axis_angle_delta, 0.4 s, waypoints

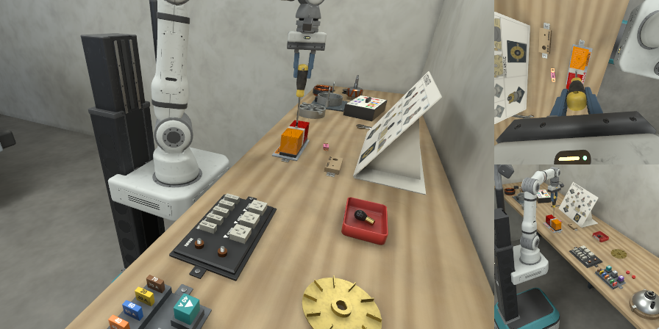R 393 239 260, 0 0 -100, -95 -30 0, 31. Base. Camera 609 -700 423, -34 82 -46, 91 40 3

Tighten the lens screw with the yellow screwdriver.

position: 0.1 -0.1 0.2; rotation: -0.01 -0.01 1.00 49.9; gripper: 0.0
base: 0.0 0.0 0.0
